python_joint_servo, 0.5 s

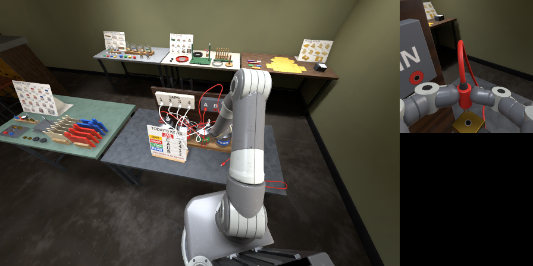R joints 17 44 9 122 -143 90 -124, 579 -315 1066, 33 -92 -23, -94 -30 -15, 10, tips 0 -20 158, 30 95 176, 0 14 160, -30 95 176. Torso joints 864. Base. Camera 16 141 1728, 62 -12 -77, -19 -98 0
arm.servo_j([0.292, 0.774, 0.165, 2.127, -2.500, 1.574, -2.160])
arm.gripper.move(0.010)
arm.move_thumb(0.000, -0.020, 0.158)
arm.move_index(0.030, 0.095, 0.176)
arm.move_middle(0.000, 0.014, 0.160)
arm.move_ring(-0.030, 0.095, 0.176)
torso.move(0.864)
base.move(0.000, 0.000, 0.000)

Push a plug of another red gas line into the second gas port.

arm.servo_j([0.289, 0.796, 0.154, 2.111, -2.513, 1.576, -2.156])
arm.gripper.move(0.000)
arm.move_thumb(0.000, -0.013, 0.155)
arm.move_index(0.030, 0.092, 0.177)
arm.move_middle(0.000, 0.002, 0.154)
arm.move_ring(-0.030, 0.092, 0.177)
